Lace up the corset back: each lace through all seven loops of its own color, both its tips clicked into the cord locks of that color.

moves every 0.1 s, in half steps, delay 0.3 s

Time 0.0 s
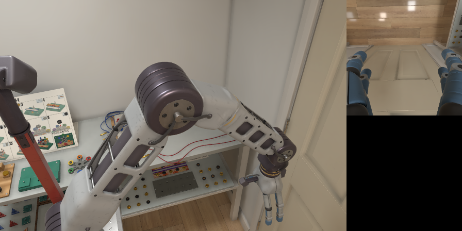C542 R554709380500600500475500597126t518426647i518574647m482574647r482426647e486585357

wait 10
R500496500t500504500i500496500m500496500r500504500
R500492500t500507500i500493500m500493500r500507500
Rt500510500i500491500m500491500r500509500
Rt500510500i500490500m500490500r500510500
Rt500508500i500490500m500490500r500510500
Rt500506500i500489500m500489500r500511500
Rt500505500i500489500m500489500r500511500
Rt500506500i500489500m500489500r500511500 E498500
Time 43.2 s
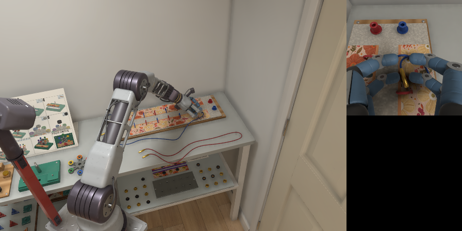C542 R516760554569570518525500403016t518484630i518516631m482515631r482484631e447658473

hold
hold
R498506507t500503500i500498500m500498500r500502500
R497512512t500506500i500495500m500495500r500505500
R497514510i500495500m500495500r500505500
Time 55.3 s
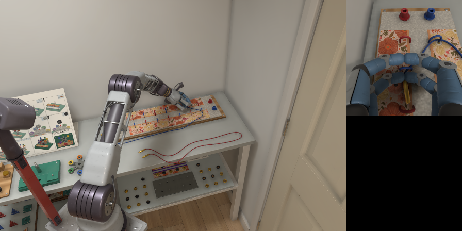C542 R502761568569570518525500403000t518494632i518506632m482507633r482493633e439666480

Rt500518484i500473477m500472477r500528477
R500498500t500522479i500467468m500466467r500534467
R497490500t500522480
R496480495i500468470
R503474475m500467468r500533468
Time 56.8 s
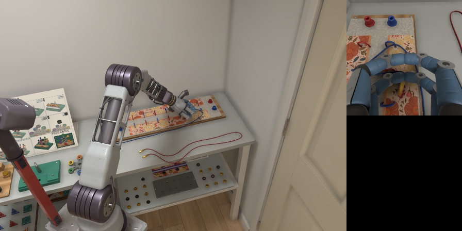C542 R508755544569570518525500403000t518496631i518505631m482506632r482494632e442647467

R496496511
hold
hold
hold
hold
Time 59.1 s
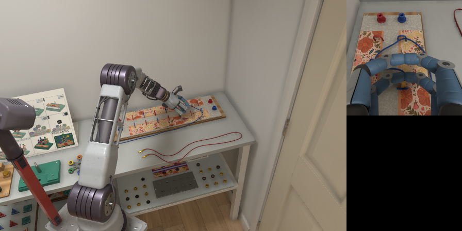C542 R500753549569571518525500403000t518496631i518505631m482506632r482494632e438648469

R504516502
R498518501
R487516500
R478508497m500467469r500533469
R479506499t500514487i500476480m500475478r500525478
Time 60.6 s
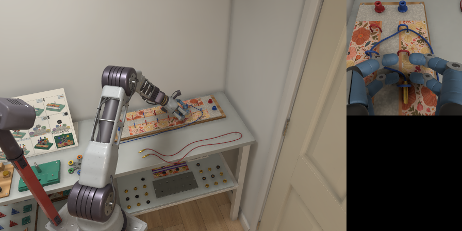C542 R498759550569571518525500403015t518484631i518515631m482517630r482483630e437651471

R471512492
R481514495
hold
hold
hold
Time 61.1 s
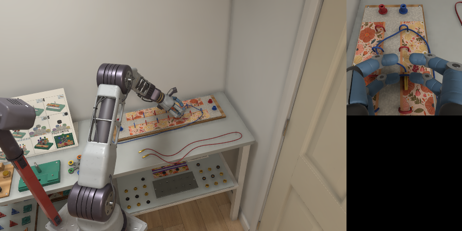C542 R494755549568571518525500403016t518484631i518516631m482516630r482484630e434648469

R500510497
R501520494t500502500i500498500m500499500r500501500
R501526494t500505500i500495500m500495500r500505500
R500522497t500505500i500495500
R500514500t500504500i500495500m500495500r500505500
Rt500504500i500495500m500495500r500505500
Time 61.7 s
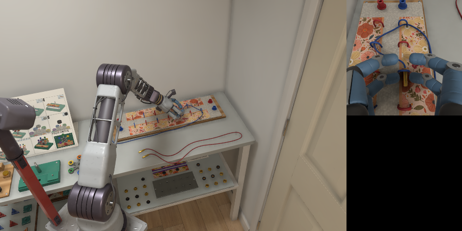C542 R492757548568571518525500403016t518484631i518516631m482516630r482484630e434648470

Ri500495500m500495500r500505500
Rt500504500i500495500m500495500r500505500
Rt500504500i500496500m500500499r500500499
Rt500500499i500499500m500498499r500502499
Rt500500498i500497497m500495497r500504497
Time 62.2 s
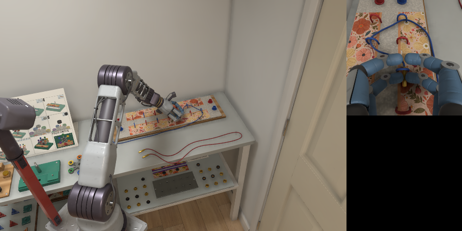C542 R492761548568571518525500403001t518491631i518508631m482509631r482491631e434650471

hold
Rt500505497i500492495m500490495r500510495
Rt500502499i500497498m500495497r500505497
R497492500t500501500i500498499m500496498r500505498
R493484498
R482486497
R472496494
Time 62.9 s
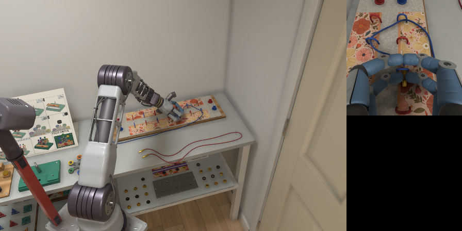C542 R492761548568571518525500403000t518493630i518505630m482509631r482490631e434650471

R467500493
R472502494i500498499
R485506497t500499499i500501499m500498498r500502498
R494510499t500495500i500507500m500503499r500497499
R500508500t500493501i500510501m500506500r500494500
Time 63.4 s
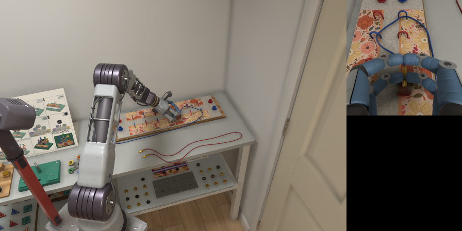C542 R486759546568571518525500403000t518492630i518505630m482509631r482491631e431647470

Rt500494501i500509501m500507500r500493500
R500502500r500496500
R501500502m500502500r500498500
R507496502t500499500
R517492505
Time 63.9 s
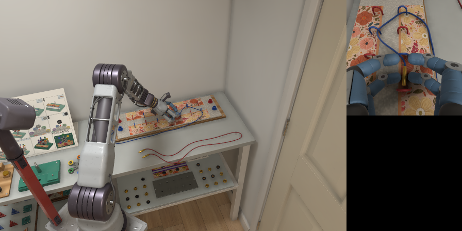C542 R485760546568571518525500403013t518485631i518514631m482515631r482485631e430648470

R527494509
R534498511
R526500507
hold
R500498500502500499500
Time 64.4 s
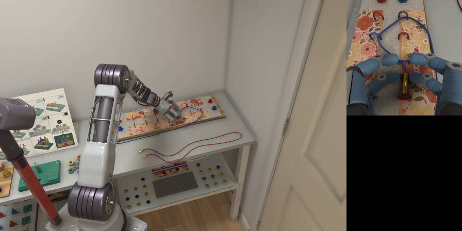C542 R489759547568571518525500403015t518484631i518516631m482516631r482484631e431648470

hold
R500500500
Rt500502500i500498500m500498500r500502500
R503506498t500505500i500495500m500495500r500505500
R505512493t500505500m500495500r500505500
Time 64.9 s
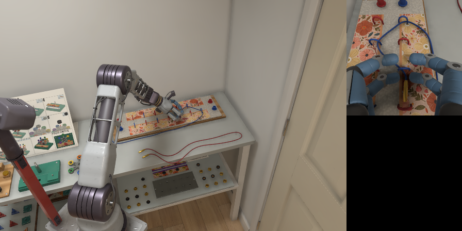C542 R491759548569570518525500403015t518484631i518516631m482516631r482484631e433649471

Rt500504500i500495500m500495500r500505500
R502504499t500503500i500495500m500495500r500505500
R500502500t500503500i500495500m500495500r500505500
R500502500t500504500i500495500m500495500r500505500
Rt500504500i500495500m500495500r500505500
Rt500504500i500495500m500494500r500506500
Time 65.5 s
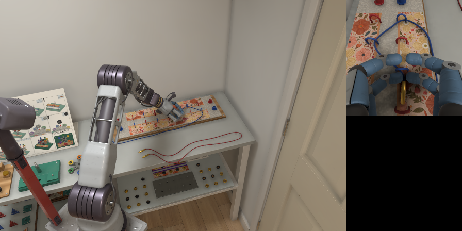C542 R492761547569570518525500403003t518490631i518510631m482510631r482490631e434650471

Rt500505499i500494499m500494499r500506499
Rt500506499m500498498r500503498
hold
Rt500506494i500489492m500488492r500512492
Rt500514488i500478482m500477483r500522483
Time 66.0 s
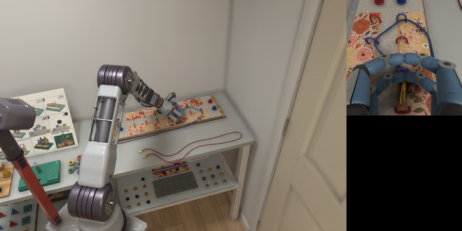C542 R492761547569570518525500403000t518494632i518506632m482506633r482494633e434650471

R500498500t500520481i500469471m500468472r500531472
R497488500t500522480i500467468m500466467r500533467
R495478504t500521481i500468469m500467468
R489476524i500468470r500533469
R483480552
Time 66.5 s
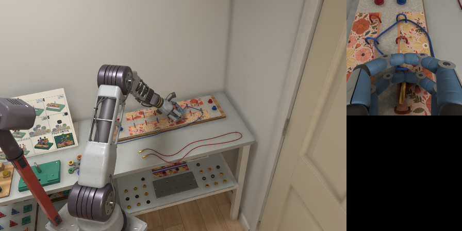C542 R492761547569570518525500403000t518496631i518505631m482506632r482494632e434650471

R477492577
R475500594
R471504595r500533468
R468500585500500500500
R470498552
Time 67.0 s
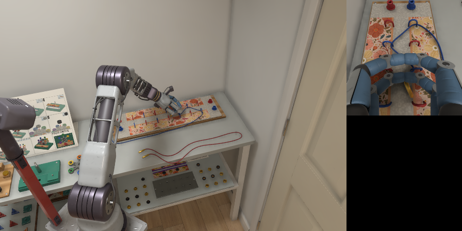C542 R489756557569570518525500403000t518496630i518505631m482505631r482495632e431652473

R477500523
R497490502
R517484496
R523478484
R519480469
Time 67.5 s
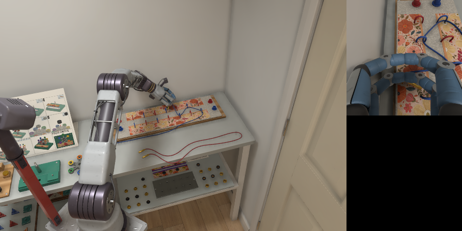C542 R481756574569570518525500403000t518496630i518505631m482505631r482495632e427665481

R515480455
R514484450
R509490467
R504496486
hold
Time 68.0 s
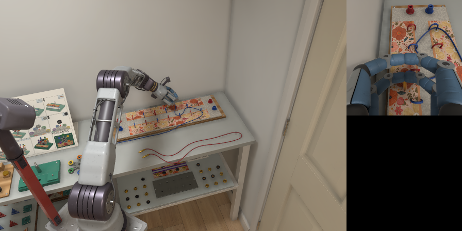C542 R486752568569570518525500403000t518496630i518505631m482505631r482495632e429658477

R500500500
hold
hold
hold
hold
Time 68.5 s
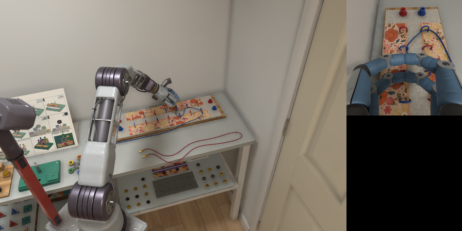C542 R487750564569570518525500403000t518496630i518505631m482505631r482495632e430654475

hold
hold
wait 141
R482494497
R463488492
R460492491
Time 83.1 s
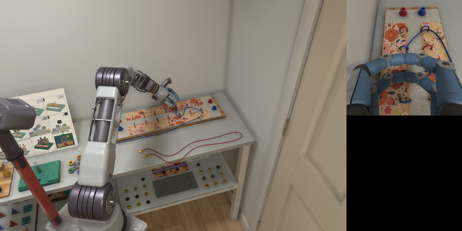C542 R487750564569570518525500403000t518496630i518505631m482505631r482495632e430654475

R471506492
R482516497
R492518499
R508520501
R522518505
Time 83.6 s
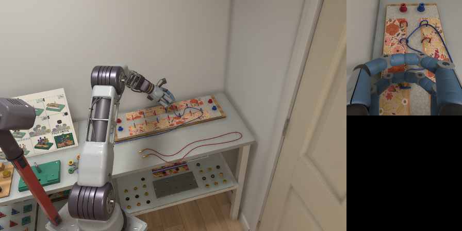C542 R480750562569570518525500403000t518496630i518505631m482505631r482495632e426652474

R528522506
R522526505
R510524503
R496522498
R481516495
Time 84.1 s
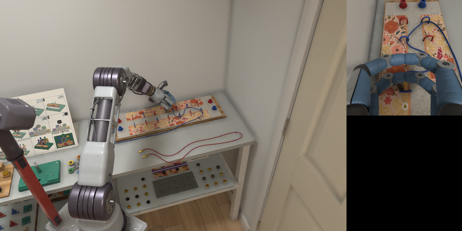C542 R482753563569570518525500403000t518496630i518505631m482505631r482495632e428655476

R474510493m500468469r500532469
R479506493t500514488i500476480m500476479r500525479
R489508496t500500496i500495493m500494492r500506492
Rt500489500i500509499m500509498r500491498
R500504500t500489501i500511500m500512499r500488499
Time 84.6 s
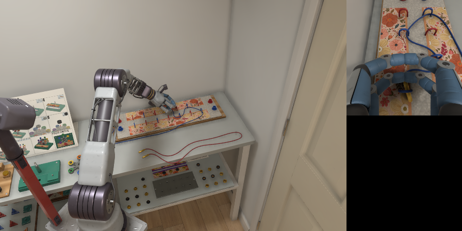C542 R480759562569570518525500403000t518496630i518505631m482505631r482495632e427657477

Rt500492502m500511502
R500498500m500506501r500495501
R500482500m500501501
R500468500
R489466496
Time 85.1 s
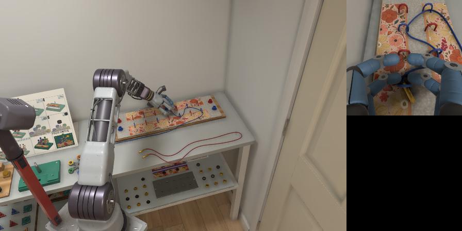C542 R479761562569570518525500403013t518485631i518514630m482515630r482485630e426657477

R477478493
R468494492
R471510492
R481512495
R493506498
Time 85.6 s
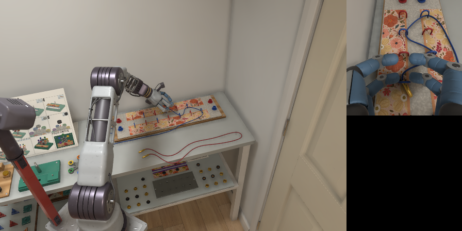C542 R477754561569570518525500403015t518484631i518515631m482516631r482484630e425653475

hold
hold
R502510496
R503520490t500503500i500498500m500498500r500501500
R501526492t500506500i500495500m500495500r500505500
R500522497m500495500
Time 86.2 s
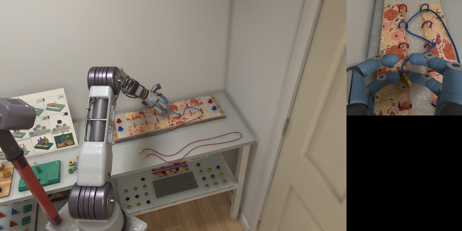C542 R473756560569570518525500403015t518484631i518515631m482516631r482484630e423653475

R500514500t500504500i500495500m500495500r500505500
Rt500503500i500495500m500495500r500505500
R500500500t500503500i500495500m500495500r500500501
Rt500504500i500495500m500500499r500499500
Rt500504500m500501499
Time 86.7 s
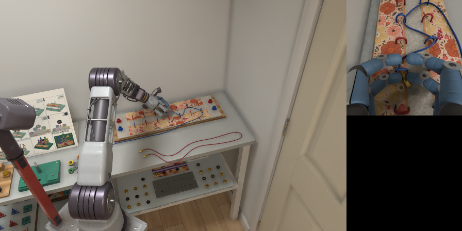C542 R473761559569570518525500403006t518489631i518511631m482511631r482488630e423655476

Rt500504496i500493495m500491495r500509495
Rt500500498i500498497m500495498r500505498
Rt500501499i500497498m500495499r500505499
Rt500501499
R500500500r500505498
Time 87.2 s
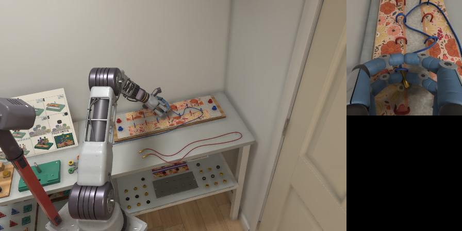C542 R473761559569571518525500403000t518494632i518506631m482509630r482489631e423655476

R497494500m500495498
R493486498
R482486499
R472494500
R466502502
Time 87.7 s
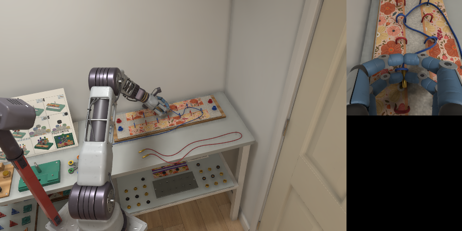C542 R473761559569571518525500403000t518493630i518506630m482508631r482490631e423655476

R470502501
R481508502t500499500i500500499m500498498r500502498
R494510499t500495500i500506500m500504499r500498499
Rt500492500i500510500m500508499r500495499
R502502499i500509501m500508500r500494500
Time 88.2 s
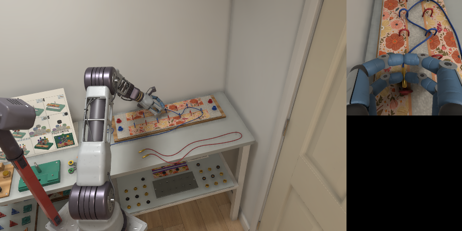C542 R466759559569570518525500403000t518493630i518506630m482508631r482490631e419654476

hold
R501500502r500498500
R508496504
R517492505
R528492506
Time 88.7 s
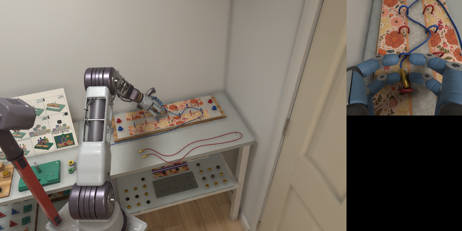C542 R466761559569571518525500403014t518485630i518515631m482516631r482484631e419654476

R535496508
R527500504
hold
R500500500
hold
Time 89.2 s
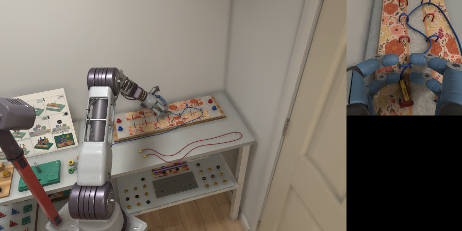C542 R472759560569571518525500403015t518484630i518516631m482516631r482484630e422655476

R498502501t500502500i500498500m500498500r500502500
R493506508t500506500i500495500m500495500r500505500
R490512513i500495500
R493512511i500495500m500495500r500505500
Rt500503500i500495500m500495500r500505500
Ri500495500m500495500r500505500
